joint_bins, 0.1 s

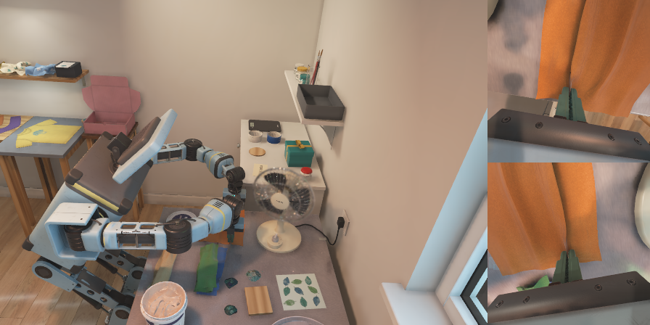R joints 128 3 -101 64 -81 78 -30, 598 21 14, 0 7 -100, 100 0 0, 2. L joints 119 39 -87 84 -92 86 -45, 599 221 14, 0 -8 -100, -100 1 0, 3. Torso joints 271. Base. Camera 631 -1145 1129, 0 86 -52, 100 3 6

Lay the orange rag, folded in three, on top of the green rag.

128 128 128 128 128 128 128 1 128 128 128 128 128 128 128 5 128 128 128 128
